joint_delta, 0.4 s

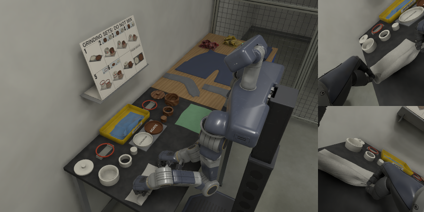R joints -53 23 -32 82 -39 -85 85, 333 205 30, 26 18 -95, 97 -1 26, 0, tips 14 30 124, 18 43 123, 6 45 63, -10 43 56, -22 42 51. L joints 83 5 -24 121 33 -103 -44, 311 397 87, -1 0 -100, -100 1 1, 0, tips 4 -44 124, 18 -47 124, 6 -45 63, -10 -43 56, -22 -41 51. Torso joints 604. Base. Camera -92 982 1170, 38 -68 -63, -87 -49 1

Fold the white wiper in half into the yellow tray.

Rt505533486i505473482m500500500r499499500l500500500 L465523478460469529534500t512484496i502513494m500500500r500500500l500500500 B500500500
